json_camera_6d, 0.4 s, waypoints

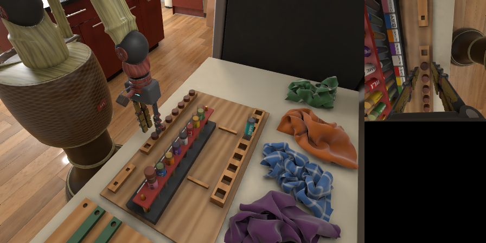R -101 17 723, 9 73 68, -86 -28 42, 36. Camera 595, -4 -71 -70
{"arm": {"position": [-0.101, 0.017, 0.723], "rotation": [-0.497, 0.623, -0.605, -0.863, -0.285, 0.417], "gripper": 0.036}}

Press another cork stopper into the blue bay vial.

{"arm": {"position": [-0.101, 0.019, 0.724], "rotation": [-0.497, 0.622, -0.604, -0.863, -0.283, 0.419], "gripper": 0.036}}
